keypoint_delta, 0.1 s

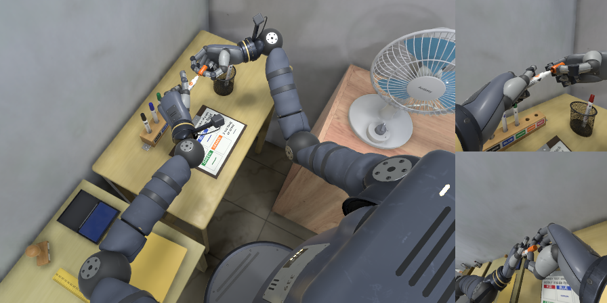R -53 623 526, -54 17 -83, -83 7 55, 1, tips 18 34 105, 19 58 109, 7 44 66, -10 41 58, -21 41 53. L -97 692 517, 14 60 79, 64 56 -53, 0, tips 62 -95 82, 22 -44 67, 4 -47 63, -13 -44 55, -29 -45 53. Base. Camera 869, 3 90 44, 100 -4 0

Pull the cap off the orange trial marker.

R504498504496501503504500498t501510495i502488493m500501497r500501499l500501498 L496502494501498502501498502t499501502i500498496m500497498r500499498l500500500 B500500500
